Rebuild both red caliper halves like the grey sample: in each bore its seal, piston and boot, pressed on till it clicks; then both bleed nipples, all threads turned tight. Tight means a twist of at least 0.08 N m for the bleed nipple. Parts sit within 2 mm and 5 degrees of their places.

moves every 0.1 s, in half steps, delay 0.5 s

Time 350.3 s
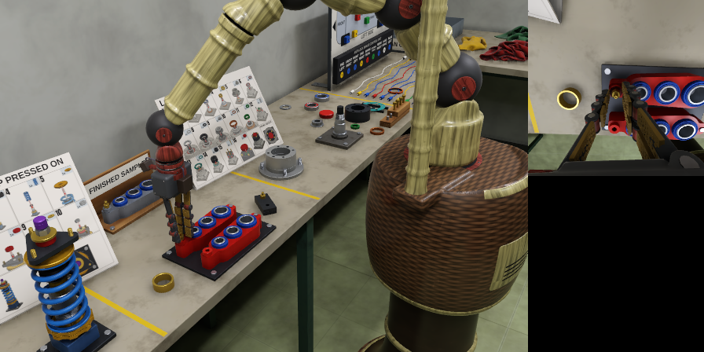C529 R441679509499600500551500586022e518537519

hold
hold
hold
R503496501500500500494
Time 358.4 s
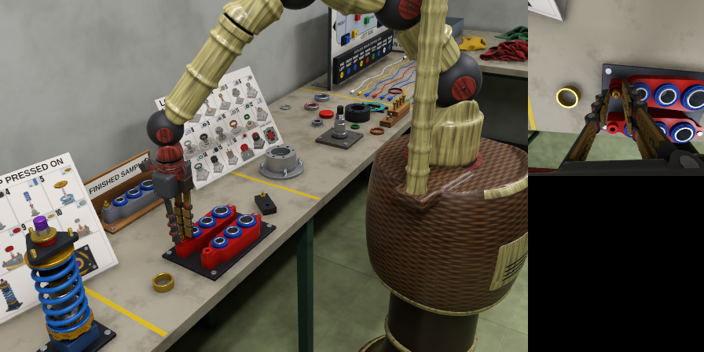C529 R441679509499600500546500589023e518536519

hold
hold
hold
R504496500500500500494
R504496500500524500500
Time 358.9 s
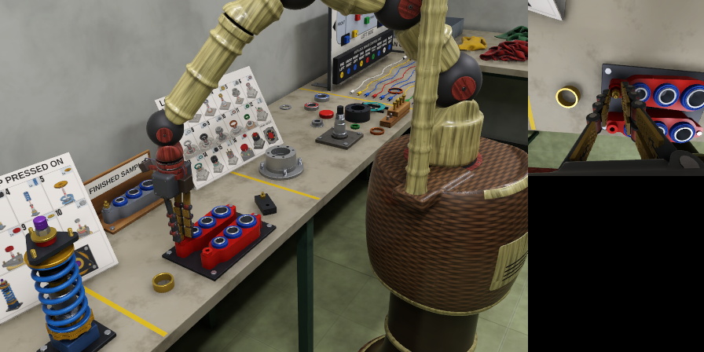C529 R441679509499600500546500589014e518536519

R503496498500568500500
R503496498500596500500
R504496500498604501500
R504496500498606501500
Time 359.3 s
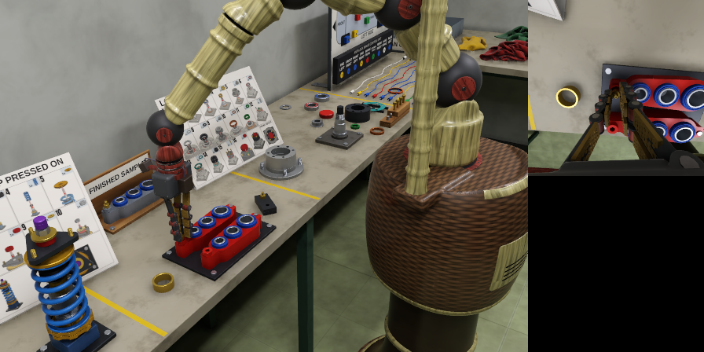C529 R441679509499600500546500589013e518536519

R504496500500608500500
R504496500500606500500
R504496500498606501500
R504496500498606501500
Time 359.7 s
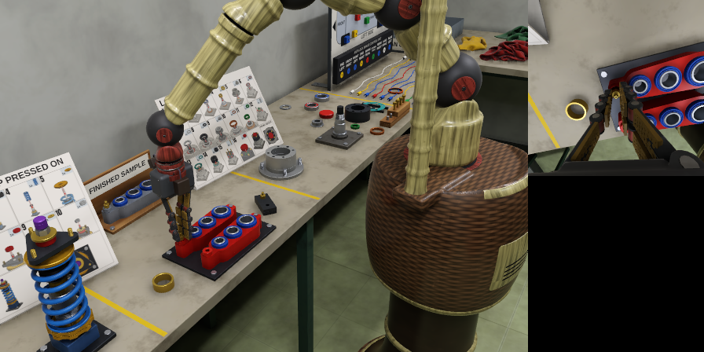C529 R441679509499600500585501553012e518536519

R504494500499606498500
R504494500499606498500
R504494500498608501500
R504494500498608501500
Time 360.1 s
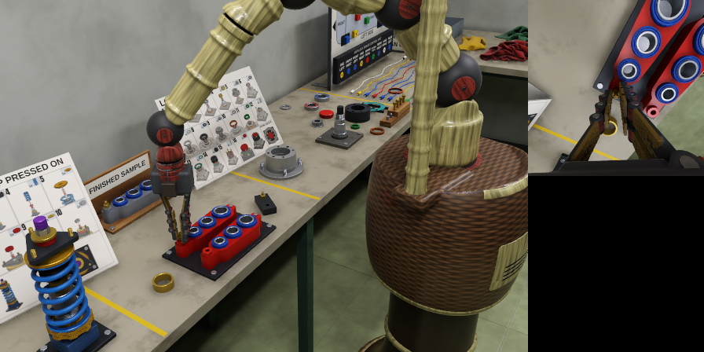C529 R441679509498600501597502476012e518536518

R504494500498606501500
R504494500499606498500
R504494500497606499500
R504494500498606501500
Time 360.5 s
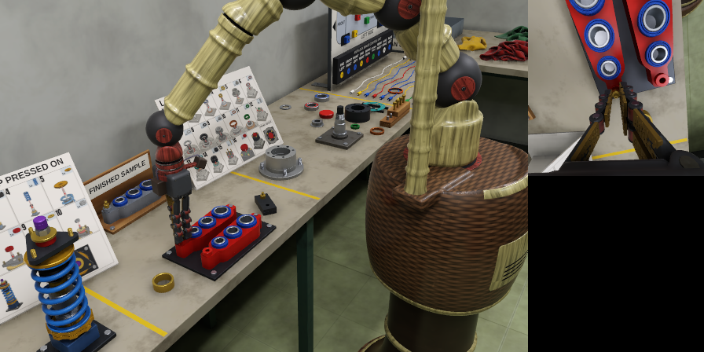C529 R441679509499600501550501414012e518536518

R504494500498606501500
R504494500498606501500
R504494500498606501500
R503494498498606501500
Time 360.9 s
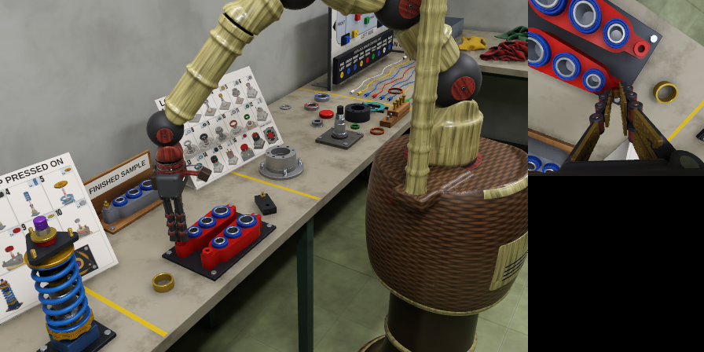C529 R441679509499600501473500404012e518537519

R503494498498606501500
R503494498498608501500
R503494498498608501500
R504494500498606501500
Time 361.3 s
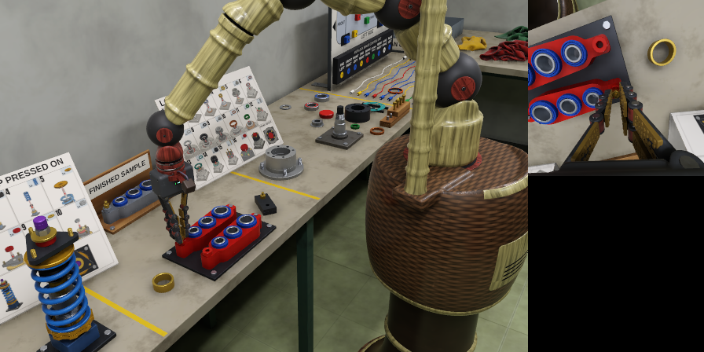C529 R441679509499600501412499452012e518537519

R504494500498606501500
R503494498500582500500
R503494501500540500500
R503494501500512500500
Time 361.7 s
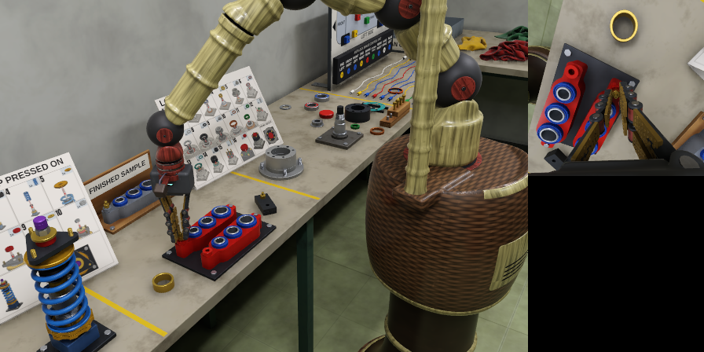C529 R441679509499600501405499531012e518537518

hold
hold
R503494501500500500514
hold
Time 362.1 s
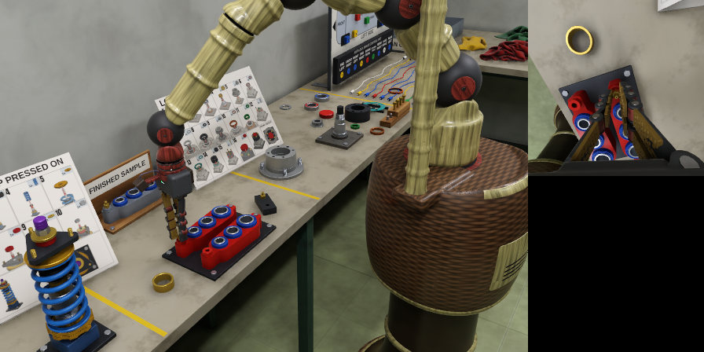C529 R441679509499600501443499582012e518537518

hold
hold
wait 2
Re487502498
hold
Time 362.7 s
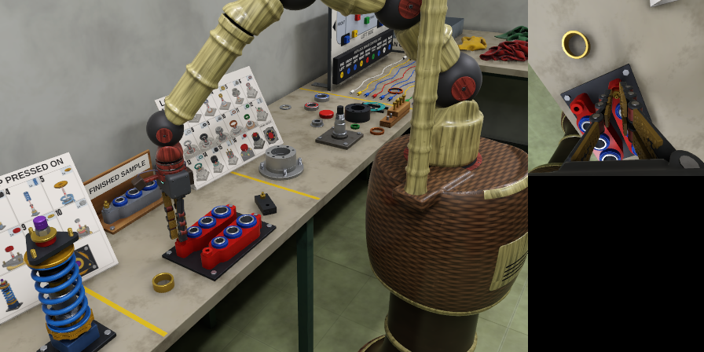C529 R441679509499600500445499583012e518537519

R502490499
R504480500
R504464500
R504452500
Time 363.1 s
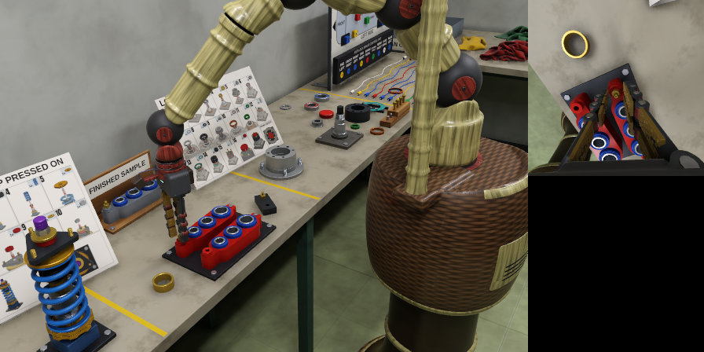C529 R441679509499600500445499583026e518536519

R503456501
R503478501
hold
hold
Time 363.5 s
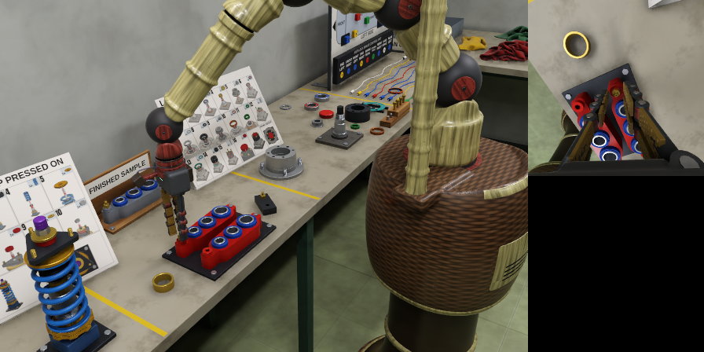C529 R441675509499600500445499583026e519534519

hold
hold
R503494501500484500500
R502494499500468500500
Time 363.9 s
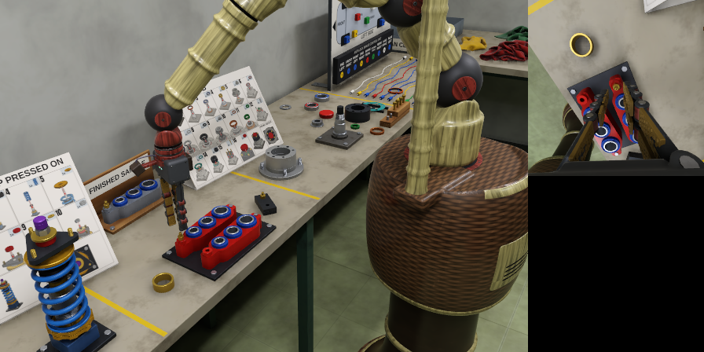C529 R441670509499600500445499583026e521531519

R502496499501460502500
R503498498501460502500
R504496500500460500500
R503496501500460500500
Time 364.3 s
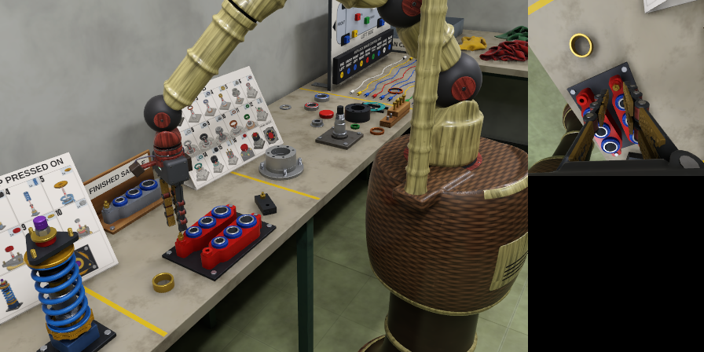C529 R441670509499600500441499581026e521531519

R501496502500462500500
R502500499500462500500
R502522499500462500500
R503544501500462500500
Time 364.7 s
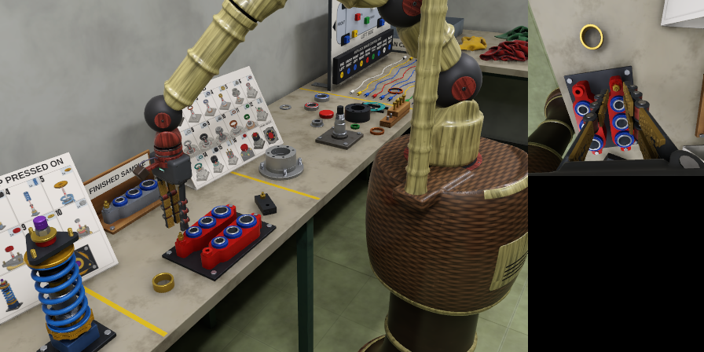C529 R441670509499600500420499559026e521531519

R504540500500460500500
R504522500500460500482
R504504500501462502500
R506500501500466500500
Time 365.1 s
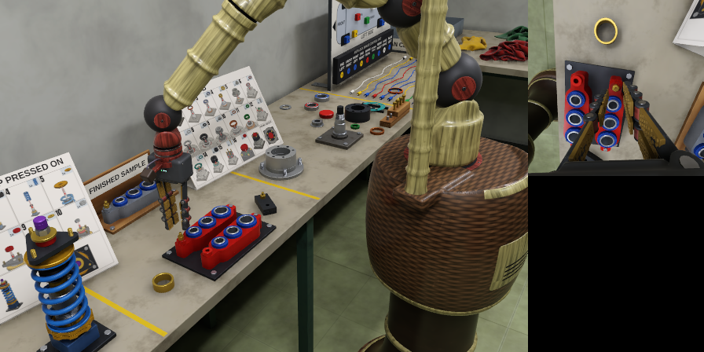C529 R441672509499600500406499534026e520532519

R503496501500480500500
R503496501500504500500
R502496499500544500500
R502496499498572501500
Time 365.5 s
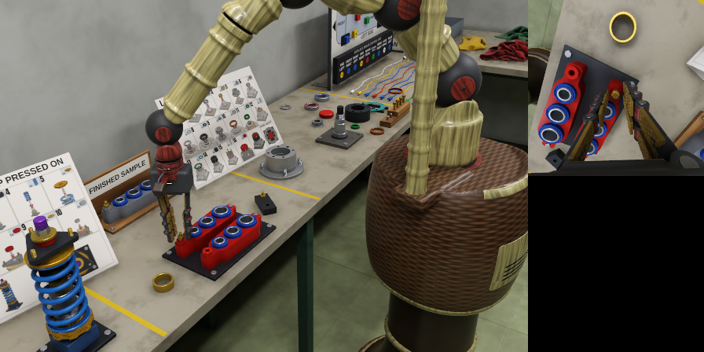C529 R441679509499600500400499504026e518536518

R503496501498554501500
R503496501501522502494
hold
R502496499500500500500
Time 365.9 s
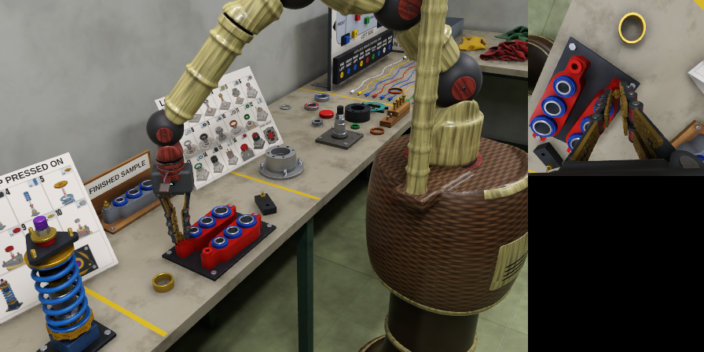C529 R441679509499600500400499509013e518536518

hold
hold
hold
R503496501500500500514
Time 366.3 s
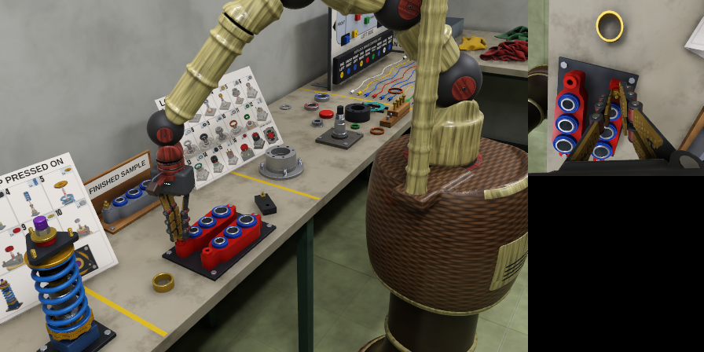C529 R441679509499600501406499533012e518536518

hold
hold
hold
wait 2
R503490498
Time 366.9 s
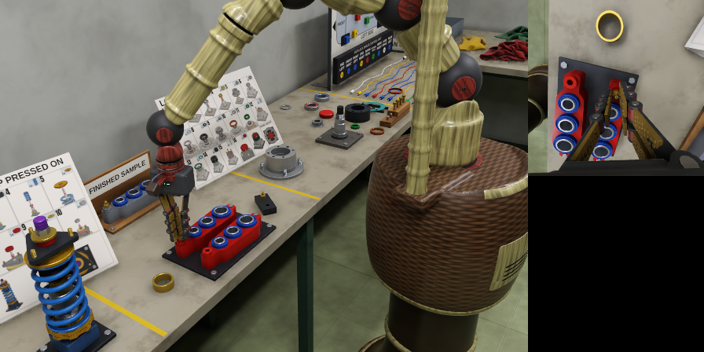C529 R441679509499600500406499533012e518536519

R502478499
R503464501
R503452501
R504456500
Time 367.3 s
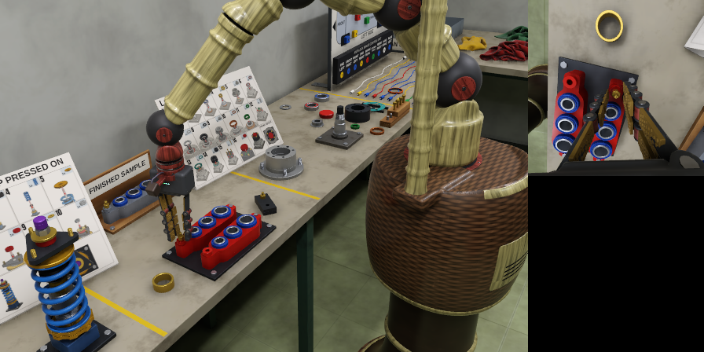C529 R441679509499600500406499533026e518536519

hold
R502494499
hold
hold
